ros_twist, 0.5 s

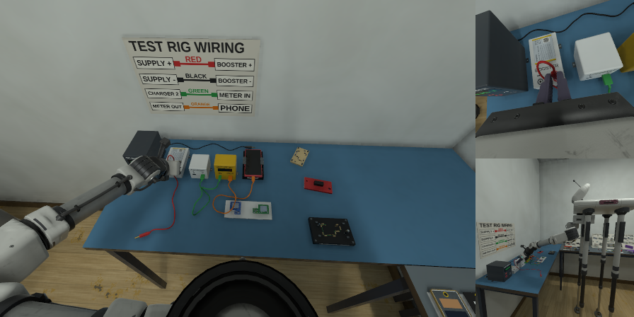R 733 278 83, 70 1 -72, 0 -100 -2, 11. Base. Camera 249 4 665, 67 3 -74, 5 -100 0

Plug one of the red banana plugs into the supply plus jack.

twist: {linear: {x: 0.003, y: 0.003, z: -0.003}, angular: {x: 0.00, y: 0.00, z: 0.00}}
gripper: {position: 0.000}
cmd_vel: {linear: {x: 0.000, y: 0.000}, angular: {z: 0.000}}
